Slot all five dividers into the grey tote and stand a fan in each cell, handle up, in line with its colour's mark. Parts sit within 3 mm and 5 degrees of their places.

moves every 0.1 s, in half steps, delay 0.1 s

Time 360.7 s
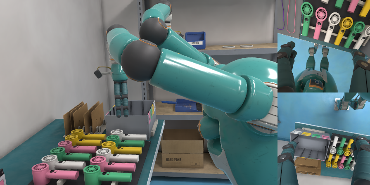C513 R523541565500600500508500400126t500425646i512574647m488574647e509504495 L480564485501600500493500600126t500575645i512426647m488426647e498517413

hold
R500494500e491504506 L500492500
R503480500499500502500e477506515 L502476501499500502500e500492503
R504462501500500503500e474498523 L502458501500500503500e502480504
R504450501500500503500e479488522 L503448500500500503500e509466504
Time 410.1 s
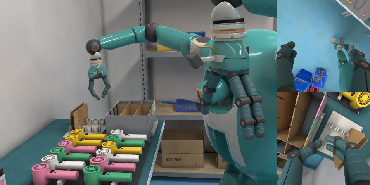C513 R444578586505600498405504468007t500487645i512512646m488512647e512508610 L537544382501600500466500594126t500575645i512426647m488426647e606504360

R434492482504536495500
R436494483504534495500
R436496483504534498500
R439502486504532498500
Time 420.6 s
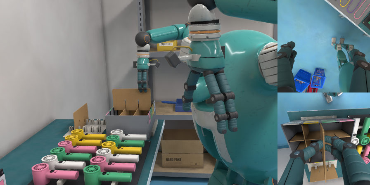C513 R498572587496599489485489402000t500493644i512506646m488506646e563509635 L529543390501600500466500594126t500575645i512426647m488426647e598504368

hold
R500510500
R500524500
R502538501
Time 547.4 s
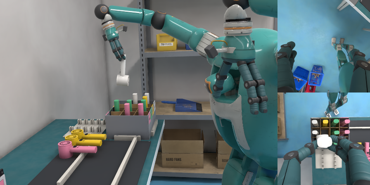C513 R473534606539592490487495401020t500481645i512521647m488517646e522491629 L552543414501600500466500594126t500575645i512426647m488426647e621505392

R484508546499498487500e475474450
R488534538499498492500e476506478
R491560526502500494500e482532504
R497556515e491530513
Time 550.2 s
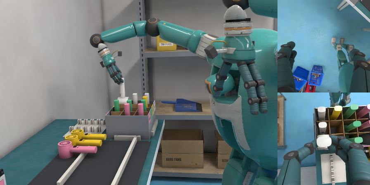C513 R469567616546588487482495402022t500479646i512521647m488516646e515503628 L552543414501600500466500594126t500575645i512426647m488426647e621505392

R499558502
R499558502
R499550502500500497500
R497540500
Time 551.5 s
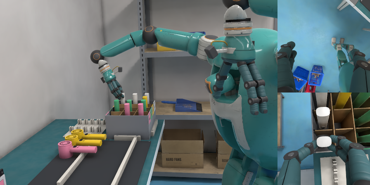C513 R468585616548587486482494402022t500479646i512521647m488516646e512511627 L552543414501600500466500594126t500575645i512426647m488426647e621505392

Rt500498500i500502500m500502500
R500500500t500497500i500503500m500504500
Rt500496500i500504500m500505500
Rt500494499i500505499m500508500
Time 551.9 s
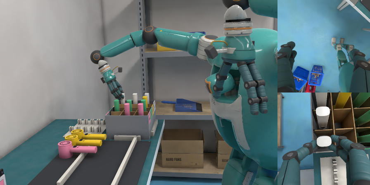C513 R468586616548587486482494402029t500476646i512524648m488520646e512511627 L552543414501600500466500594126t500575645i512426647m488426647e621505392

R500494500m500507500
R500484500i500502499
R500466500t500499500
R499452494500500503500m500502501
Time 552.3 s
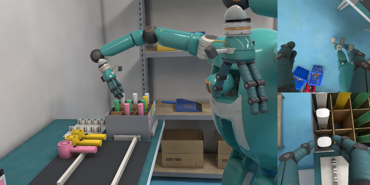C513 R468582616548587486482494402038t500471645i512527647m488526646e513510628 L552544414501600500466500594126t500575645i512426647m488426647e621505392

R497448470502500511500e520462510
R492452443505500521500e520456510
R488472420507500527500e525462510
R485494408508500533500
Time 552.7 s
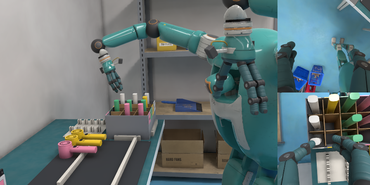C513 R466572605535593490483496402039t500471645i512527647m488528647e517502630 L552543414501600500466500594126t500575645i512426647m488426647e621505392

R484504402509500536500
R484506399508500537500
R484504399506500536500
R484504402506500536500e487478473
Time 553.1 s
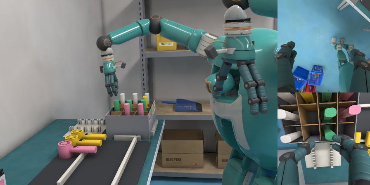C513 R463573586511599495484497401039t500471645i512527647m488528647e518499630 L552544414501600500466500594126t500575645i512426647m488426647e621505392

R484506402508500537500e484474464
R484504402508500537500e478478455
R484502402507500535500e474480444
R484504402507500535500e470478429
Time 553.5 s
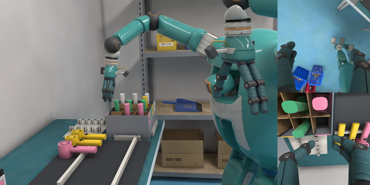C513 R459574561480598502485499401039t500471645i512527647m488528647e513493618 L552543414500600500466500594126t500575645i512426647m488426647e621505392

R484506402508500537500
R486508403508500537500
R486508403508500537500
R485514405509500536500
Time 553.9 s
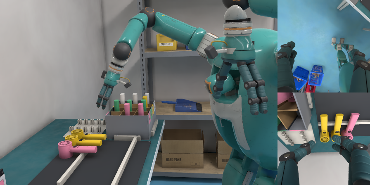C513 R455576540453588507485500401039t500471645i512527647m488528647e506490598 L552543414501600500466500594126t500575645i512426647m488426647e621505392

R485528408509500536500e476512379
R484542412508500537500
R486562423507500535500
R490580439505500531500
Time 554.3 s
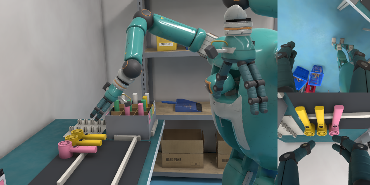C513 R452583522434574512485502401039t500471645i512527647m488528647e502493578 L552544414501600500466500594126t500575645i512426647m488426647e621505392

R493586455506500526500
R495580466505500521500e495574428
R496560478502498514500e502554450
R499536487501498508500
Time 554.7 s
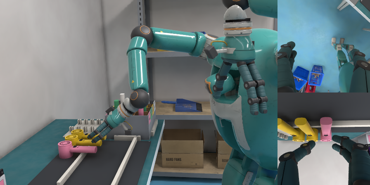C513 R451602512422560515484503401039t500471645i512527647m488528647e500512556 L552544414501600500466500594126t500575645i512426647m488426647e621505392

R497512493
hold
R500500500500500500500
hold
R500502500t500499500i500501500m500501500
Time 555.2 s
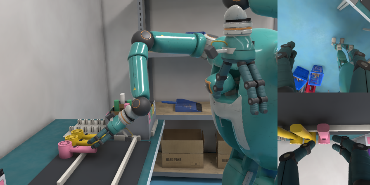C513 R450604512420559515484503401039t500471645i512527647m488528647e500514554 L552544414501600500466500594126t500575645i512426647m488426647e621505392

R497508500
R493518503
R490528503
R490532503
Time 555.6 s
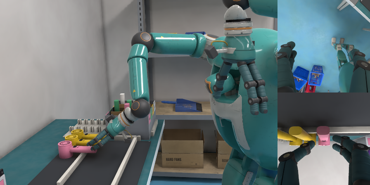C513 R449608512421559515484503401040t500470645i512528647m488528647e500518554 L552544414501600500466500594126t500575645i512426647m488426647e621505392

R492528501
R494520501
R497510500e496516505
hold
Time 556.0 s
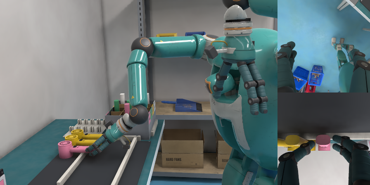C513 R448612512421559515484503401040t500470645i512528647m488529647e499522554 L552544414501600500466500594126t500575645i512426647m488426647e621505392

hold
hold
hold
R500502500t500504500i500496500m500495500
Rt500512500i500488500m500487500
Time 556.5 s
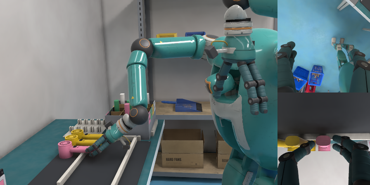C513 R448612512421559515484503401040t500471645i512528647m488528647e499523554 L552543414501600500466500594126t500575645i512426647m488426647e621505392

R500502500i500488500
Rt500511500i500489500m500492500
Rt500507497i500494497m500494497
R500500500t500520491i500485494m500486494
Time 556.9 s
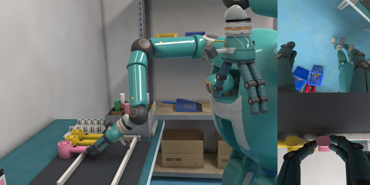C513 R448613512420559515484503401025t500478646i512521648m488519648e499523554 L552543414501600500466500594126t500575645i512426647m488426647e621505392

R500488500t500530483i500477489m500477489
R500472500t500527486i500478491m500480492
R500444500499500494500t500522490i500480492m500484494
R500420500497500488500t500520491
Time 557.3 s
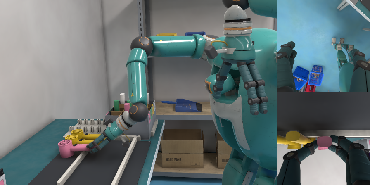C513 R448606512422561514485503401021t500481644i512521647m488517646e499517557 L552544414501600500466500594126t500575645i512426647m488426647e621505392

R498402503496500482500t500522491i500477492m500483494e504416542
R501398508496500475500t500525489i500475490m500481492e509416549
R502398514495500469500t500528487i500473489m500479491e512424563
R502400524495500466500t500529485i500472488m500478490e514434569
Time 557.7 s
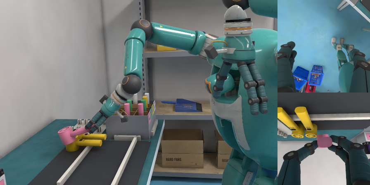C513 R448587513431572512485503401021t500481644i512521647m488517646e500504565 L552543414500600500466500594126t500575645i512426647m488426647e621505392

R503410530493500465500
R503412530493500465500
R505418534494500464500
R506422536494500464500
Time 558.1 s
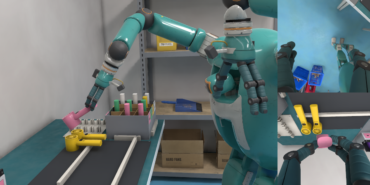C513 R450565520456590507486501401020t500481644i512521647m488517646e503491583 L552544414501600500466500594126t500575645i512426647m488426647e621505392

R508430540494500464500
R509440546494500464500
R510452551494500464500
R512464555493498465500e505500531
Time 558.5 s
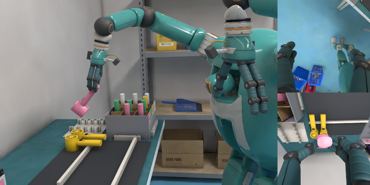C513 R452551530483599502487500401020t500481644i512521647m488517646e505490592 L552544414501600500466500594126t500575645i512426647m488426647e621505392

R514474562493500465500
R515482568494500464500
R516488571494500464500
R517494572494500464500
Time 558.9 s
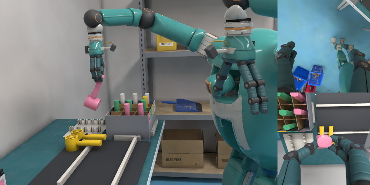C513 R456547545510599497487498401020t500481644i512521647m488517646e505492599 L552543414501600500466500594126t500575645i512426647m488426647e621505392

R516494573494500464500
R516494571493498465500
R515496568495498466500i500471487e499516509
R514496559497500470500
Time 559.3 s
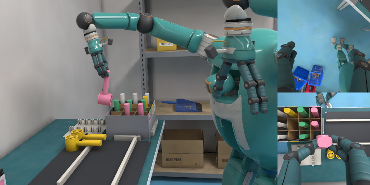C513 R460545561536593492488496401020t500481644i512521647m488517646e504497603 L552543414501600500466500594126t500575645i512426647m488426647e621505392

R510496541498500479500
R507500527499500487500
R505498511499500494500
hold
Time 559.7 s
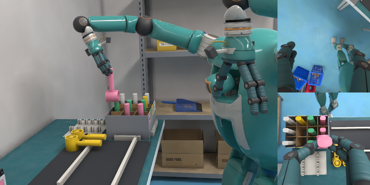C513 R462545567546588490487496401020t500481644i512521647m488517646e503499603 L552544414501600500466500594126t500575645i512426647m488426647e621505392

R500500500
hold
R500502500t500526487i500474489m500480491
R500514500t500522490i500478491m500483493
R499528502501502498500t500518493i500480493m500486495
